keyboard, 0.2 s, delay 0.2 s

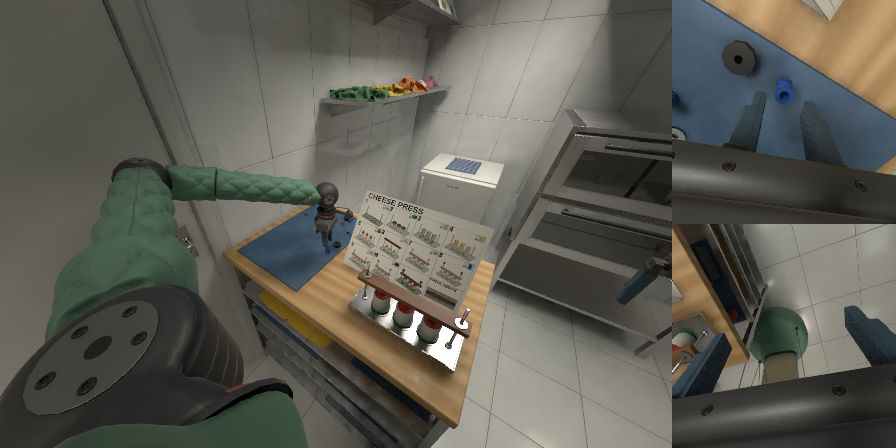R 567 340 219, 0 100 0, 74 0 -67, 110. L -36 569 703, 0 100 0, -33 0 -94, 34. Base. Head 42 34. Camera 1541, 0 57 82, 100 0 0

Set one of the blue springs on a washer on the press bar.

L> f11
